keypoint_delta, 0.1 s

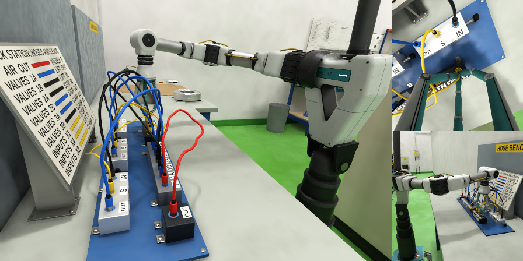R -193 265 873, 0 100 1, 66 -1 75, 0, tips 0 -2 196, 11 6 199, -2 4 198. Base. Camera 354, 2 35 94, 100 -6 0

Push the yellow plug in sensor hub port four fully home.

R500508498455501448544501550t500532483i450472468m542473469 B500500500
